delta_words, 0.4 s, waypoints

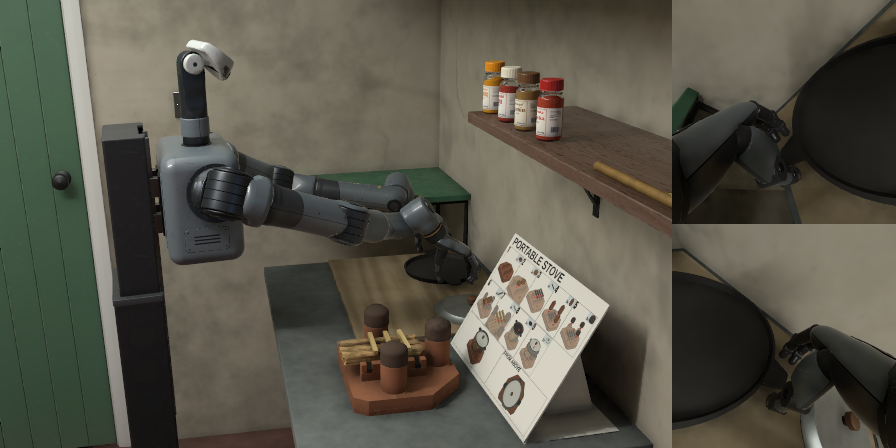R 301 804 2006, 0 100 -1, 99 0 14, 59, tips 17 9 123, 27 84 125, 6 85 124, -16 85 121. L 267 803 2256, -1 99 11, -99 1 -14, 51, tips 16 -13 124, 27 -81 125, 6 -81 125, -13 -40 66. Base. Camera 845, -1 31 95, 100 3 0

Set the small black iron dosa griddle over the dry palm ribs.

R left 1 down 15 tipaway 0 open 1t500500500i500500500m500500500r500500500 L down 13 close 1t500500500i500500500m500500500r500500500 B500500500
